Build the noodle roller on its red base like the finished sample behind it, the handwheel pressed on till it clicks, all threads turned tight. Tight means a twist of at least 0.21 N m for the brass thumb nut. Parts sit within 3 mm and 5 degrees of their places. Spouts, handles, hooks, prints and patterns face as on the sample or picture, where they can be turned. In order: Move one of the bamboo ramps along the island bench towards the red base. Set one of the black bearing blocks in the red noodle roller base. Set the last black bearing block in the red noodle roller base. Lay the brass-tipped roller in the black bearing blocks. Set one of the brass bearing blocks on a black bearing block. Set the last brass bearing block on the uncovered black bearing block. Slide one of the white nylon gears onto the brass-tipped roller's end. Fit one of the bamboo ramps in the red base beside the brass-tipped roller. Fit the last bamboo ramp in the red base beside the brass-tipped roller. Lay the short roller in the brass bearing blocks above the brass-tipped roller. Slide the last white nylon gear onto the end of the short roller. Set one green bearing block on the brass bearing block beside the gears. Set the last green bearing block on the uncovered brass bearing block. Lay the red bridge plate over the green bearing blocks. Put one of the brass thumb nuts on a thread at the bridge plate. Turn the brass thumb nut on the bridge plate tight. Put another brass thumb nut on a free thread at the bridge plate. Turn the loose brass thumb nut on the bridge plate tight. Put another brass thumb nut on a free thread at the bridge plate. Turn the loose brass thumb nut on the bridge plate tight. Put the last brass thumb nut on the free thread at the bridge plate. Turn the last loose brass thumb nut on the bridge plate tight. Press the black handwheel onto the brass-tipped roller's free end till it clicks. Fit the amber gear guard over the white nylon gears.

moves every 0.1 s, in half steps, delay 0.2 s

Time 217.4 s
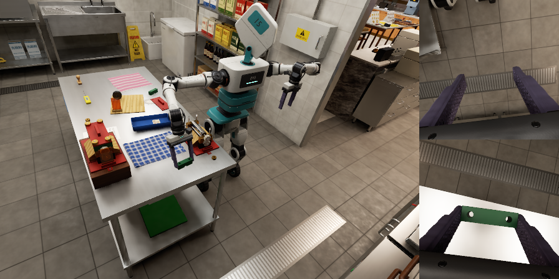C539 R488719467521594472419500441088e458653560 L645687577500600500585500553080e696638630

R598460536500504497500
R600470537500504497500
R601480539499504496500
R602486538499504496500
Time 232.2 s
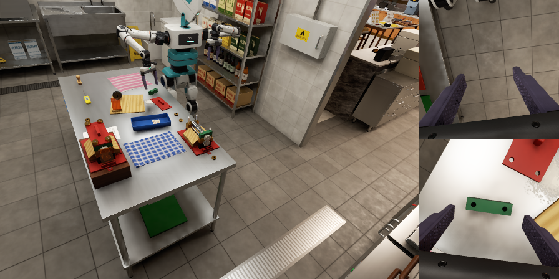C539 R403736706515598490443500418116e339646760 L532687765500600500585500553080e582638817

R506516498501502502500
R510530494
R512540492498500501500
R510544494
R507538496
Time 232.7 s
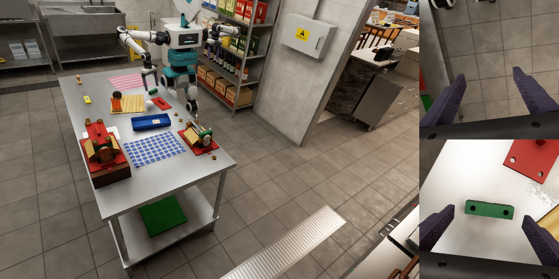C539 R405742705514599490442500418116e341648756 L532687765500600500585500553080e582638817

R505526496500500500500
R502514499
R500504500
hold
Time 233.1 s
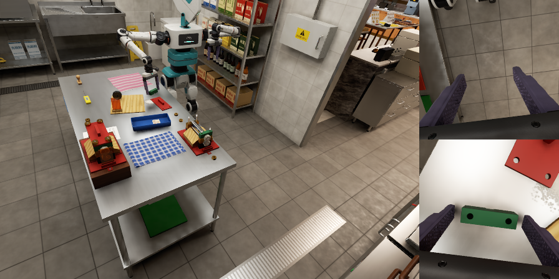C539 R406748705514599490442500418116e342651752 L532687765500600500585500553080e582638817

R500500500500500500460
R500500500500500500460
R500500500500500500460
R500498500500500500460
R500500500500500500460
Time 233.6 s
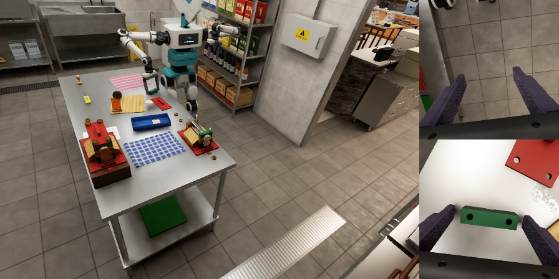C539 R406748705514599490442500418097e342651753 L532687765500600500585500553080e582638817

R500500500500500500490
R500500500500500500490
R500500500500500500490
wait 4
R505474493
R510446484500502500500
R525430462499506498500
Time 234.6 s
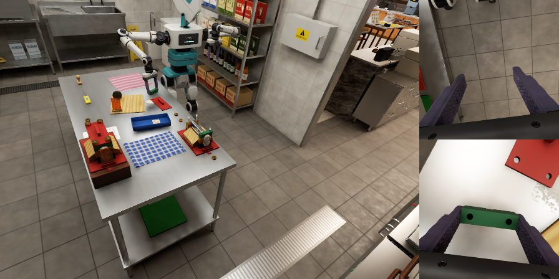C539 R406747704514599490442500418088e342650753 L531687765500600500585500553080e582638817

R538424443499510498500
R545424431500510497500
R547426429500510497500
R548432428499512498500
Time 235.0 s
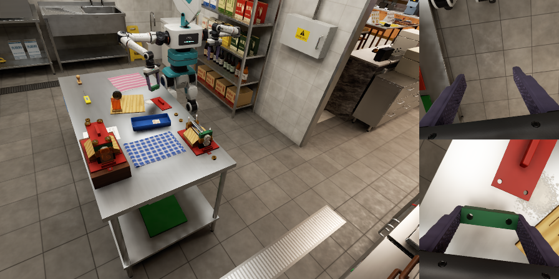C539 R413731693514598490438501422088e345656746 L532687765500600500585500553080e582638818

R550436427499512498500
R554440426499514498500e565530429
R557444423497514497500e569516434
R559452422497514497500
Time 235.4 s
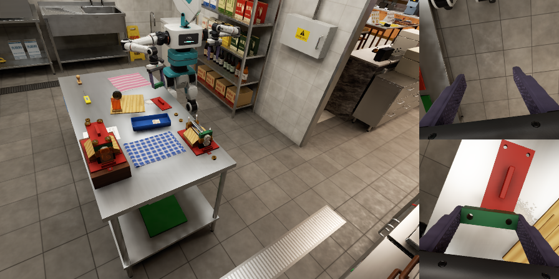C539 R424717677514598489430502428088e357664731 L531687765500600500585500553080e582638817

R560458420497514497500
R563466418497514497500
R565474416497516497500
R566484415496516498500
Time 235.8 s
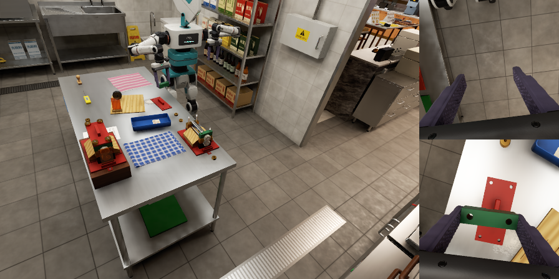C539 R438708659515598487423503436088e377666717 L532687765500600500585500553080e582638817

R566492418496516498500
R555496430496514498500
R540496446496512498500
R520496472
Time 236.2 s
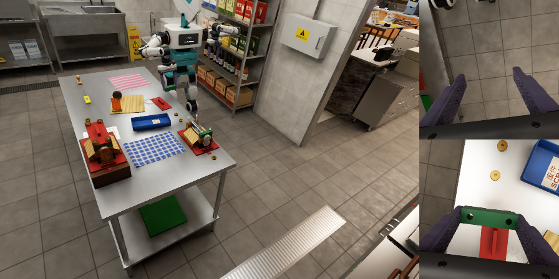C539 R452706642514598485416504446088e399663709 L532687765500600500585500553080e582638817

R505498490
hold
hold
hold
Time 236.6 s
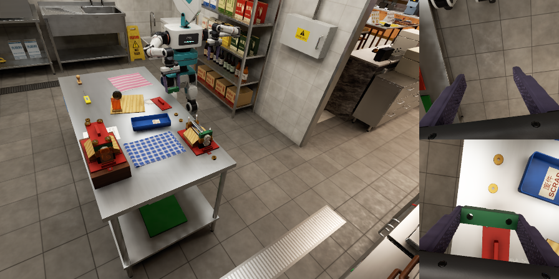C539 R455706639514598483415504448088e404661709 L531687765500600500585500553080e582638817

hold
B504500500
B516500498
B531500496
B544500494
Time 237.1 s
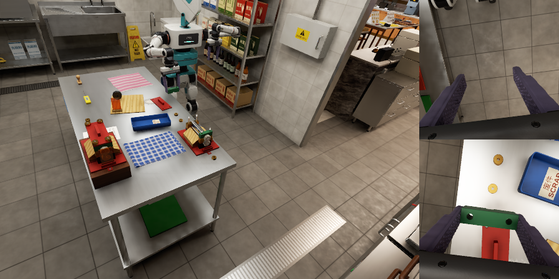C539 R455705638514598483415504448088e405661707 L532687764500600500585500553080e584638815

B552500494
B554500494
B549499494
B539499495
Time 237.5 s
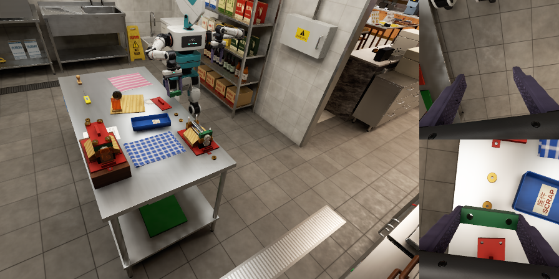C539 R462706620514598483414504450088e414661689 L541687745500600500586500551080e595638794

B525500497
B510500499
B509500501
B522500502
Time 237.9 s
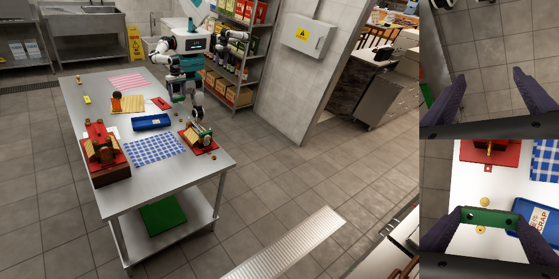C539 R467707607513598484413504451088e419661679 L548688731499600501587500550080e600638782

B539500503
B550500504
B554501505
B551501505
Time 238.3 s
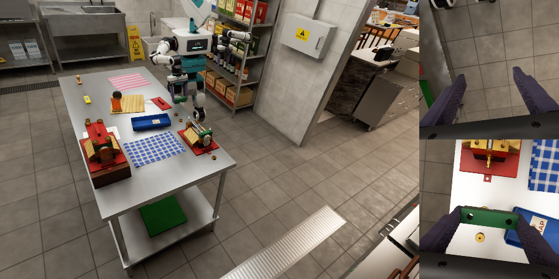C539 R472705600514597482413504450088e423661671 L552687724500600500586500551080e605638775

B543500504
B531500503
B515500501
hold
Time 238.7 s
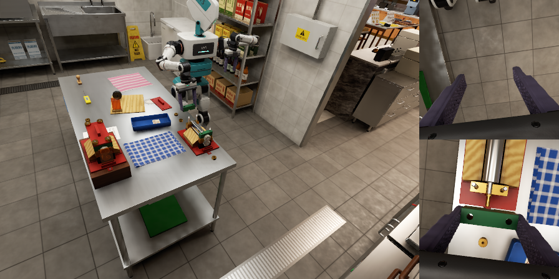C539 R488706578514598484414504449088e439661648 L566688704499600501585500552080e618638755

hold
hold
hold
hold
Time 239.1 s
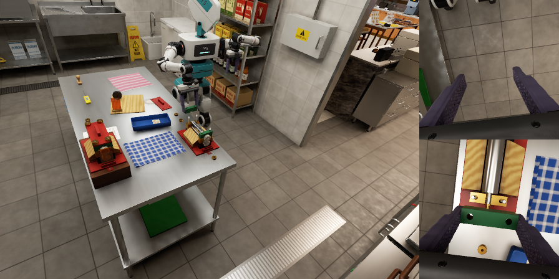C539 R489705577514598483414504449088e439661648 L567687703500600500585500552080e618638755

hold
R511496488
R523498475
R526504475500500500500
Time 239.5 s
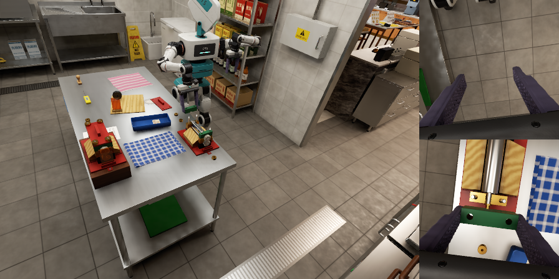C539 R489706577514598483414504449088e441661648 L567687703500600500585500552080e618638755

R517510483500500500500
R506506492
hold
hold
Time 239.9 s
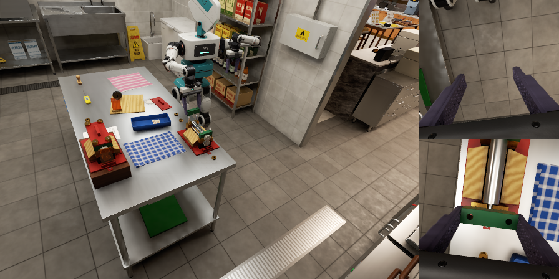C539 R494708572514598484414504449088e450659647 L567687703500600500585500552080e618638755

hold
R500496500
hold
R500500500
R501506502
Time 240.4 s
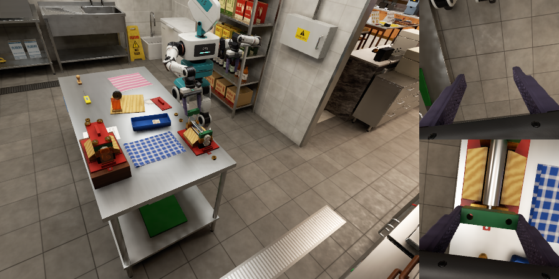C539 R494708572514598484414504449088e450659647 L567687703500600500585500552080e618638755

R500508500
R500508500
R498508501
R498508501
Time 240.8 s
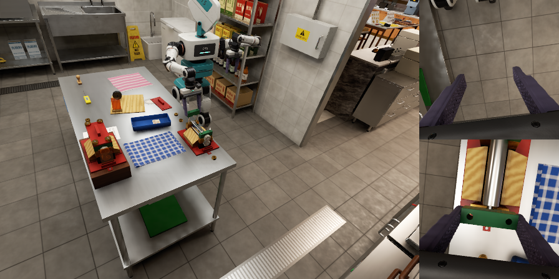C539 R494710571514598484414504449088e449660647 L567687703500600500585500552080e618638755

R498508501
R500508500
R500506500
R500506500
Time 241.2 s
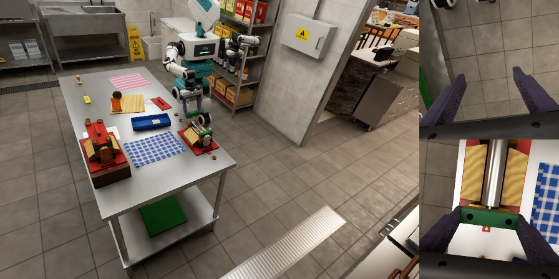C539 R494712572514598484414504449088e449661647 L567687703500600500585500552080e618638755

R500508500
R498508501
hold
hold
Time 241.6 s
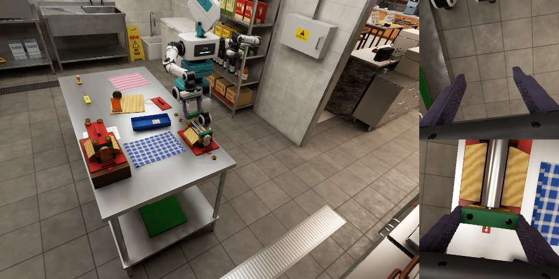C539 R494715572514598484414504449088e448662647 L567687703500600500585500552080e618638755

hold
hold
hold
R497496503
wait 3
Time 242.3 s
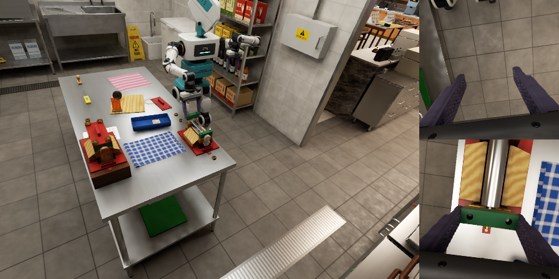C539 R494715572514598484414504449088e448663647 L567687703500600500585500552080e618638755

R498508501502500506500
R500520503504500510500
R500530503502500509500
R500532503501500504500
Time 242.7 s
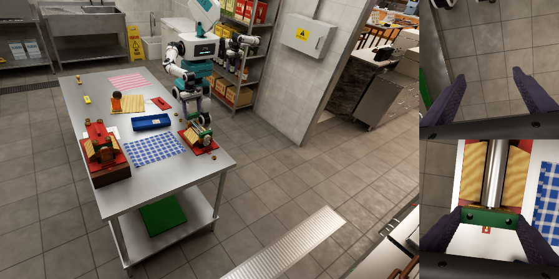C539 R494717572512598485414503449088e451662647 L567687703500600500585500552080e618638755

R500526503
R500518503
hold
hold
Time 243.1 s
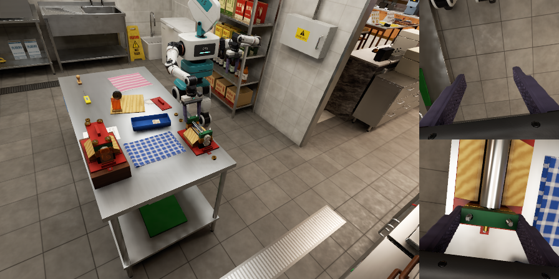C539 R494723572509599485414500449088e452665648 L567687703500600500585500552080e618638755

hold
R500496500500500500500
hold
hold
hold
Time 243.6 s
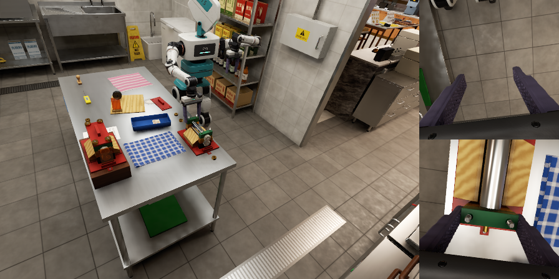C539 R494724572509599485414500449088e453665648 L567687703500600500585500552080e618638755

R500500500500500500512
hold
hold
hold
hold
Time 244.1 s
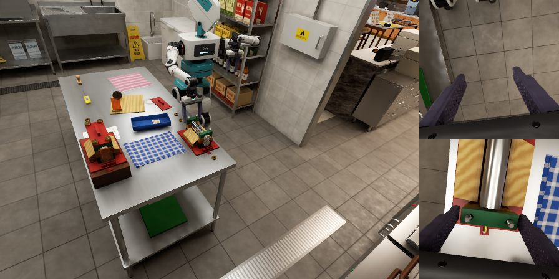C539 R494724572509599485414500449100e453665648 L567687703500600500585500552080e618638755

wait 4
R501502502
hold
hold
R500474500
R497446503500502500508
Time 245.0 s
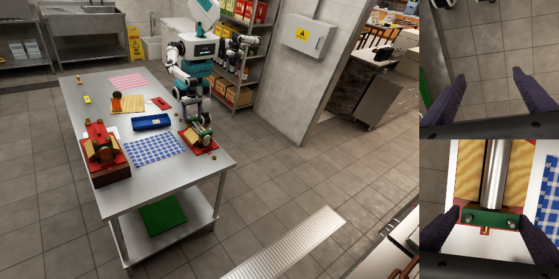C539 R494724572509599485414500449100e453665648 L567687703500600500585500552080e618638755

R486428518503508500500
R471426534504518502500
R451446554507532502500
R433476572511542504500
